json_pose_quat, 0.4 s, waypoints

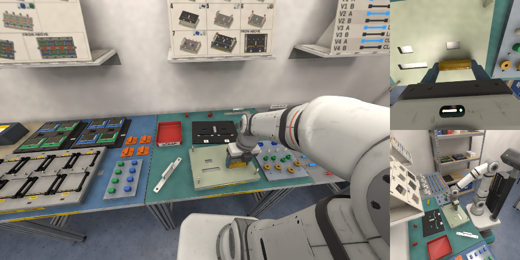R 332 -11 53, 0 0 -100, 21 -98 0, 77. Base. Camera 6 155 549, 73 4 -68, 6 -100 0
{"arm": {"position": [0.332, -0.011, 0.053], "rotation": [0.002, -0.994, -0.107, -0.002], "gripper": 0.077}, "base": [0.000, 0.000, 0.000]}

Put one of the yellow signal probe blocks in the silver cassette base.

{"arm": {"position": [0.331, -0.011, 0.045], "gripper": 0.067}}
